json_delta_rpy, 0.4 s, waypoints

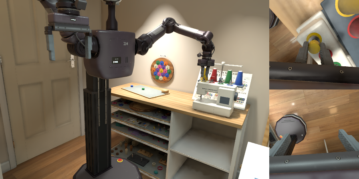R 399 -433 1201, 0 0 -100, 0 -100 0, 110. L 373 616 1020, 0 0 -100, 52 85 0, 25. Base. Camera 959 -711 1251, -68 69 -25, 71 71 3

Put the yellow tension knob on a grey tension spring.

{"right": {"position": {"x": 0.3, "y": 0.3, "z": 0.0}}, "left": {"position": {"x": 0.0, "y": 0.5, "z": 0.4}, "rotation": {"roll": -0.1, "pitch": 0.0, "yaw": -48.0}, "grip": 0.20}, "base": {"forward": -0.1, "left": 0.0, "turn_left": 0.0}}
